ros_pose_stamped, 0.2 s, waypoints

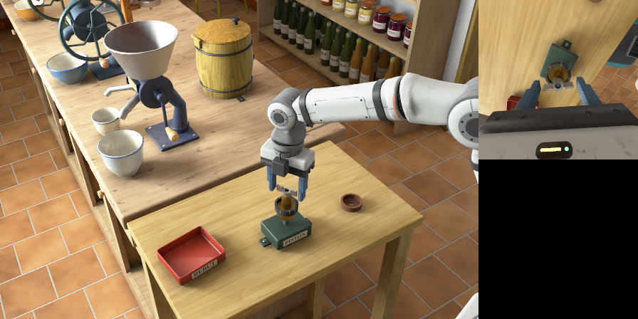R 578 104 146, 0 0 -100, -97 -25 0, 64. Camera 14 772 946, 57 -53 -63, -70 -71 -4
pose: {position: {x: 0.5784, y: 0.1044, z: 0.1458}, orientation: {x: 0.790, y: -0.613, z: 0.000, w: 0.002}}
gripper: {position: 0.0645}

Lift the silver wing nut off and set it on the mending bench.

pose: {position: {x: 0.5786, y: 0.1052, z: 0.1456}, orientation: {x: 0.798, y: -0.603, z: 0.000, w: 0.002}}
gripper: {position: 0.0465}
